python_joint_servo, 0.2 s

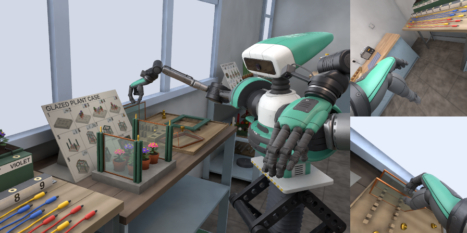R joints 50 79 -18 83 57 -78 31, 520 -614 175, 4 -3 -100, 79 -61 5, 12, tips 15 33 124, 24 60 125, 6 61 125, -10 40 66, -21 39 60. L joints 78 130 -37 123 105 -80 28, 299 484 302, 0 1 -100, -91 -42 0, 96, tips 15 12 123, 21 -106 124, 4 -106 125, -13 -107 122, -28 -104 102. Torso joints 220. Base. Camera 648 1028 550, -20 -94 -26, -98 19 5
right.servo_j([0.867, 1.378, -0.308, 1.446, 0.988, -1.363, 0.548])
right.gripper.move(0.012)
right.move_thumb(0.015, 0.033, 0.124)
right.move_index(0.024, 0.060, 0.125)
right.move_middle(0.006, 0.061, 0.125)
right.move_ring(-0.010, 0.040, 0.066)
right.move_little(-0.021, 0.039, 0.060)
left.servo_j([1.369, 2.266, -0.647, 2.140, 1.827, -1.388, 0.492])
left.gripper.move(0.096)
left.move_thumb(0.015, 0.012, 0.123)
left.move_index(0.021, -0.106, 0.124)
left.move_middle(0.004, -0.106, 0.125)
left.move_ring(-0.013, -0.107, 0.122)
left.move_little(-0.028, -0.104, 0.102)
torso.move(0.220)
base.move(0.000, 0.000, 0.000)

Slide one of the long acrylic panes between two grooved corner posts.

right.servo_j([0.863, 1.380, -0.308, 1.448, 0.990, -1.360, 0.549])
right.move_ring(-0.010, 0.040, 0.065)
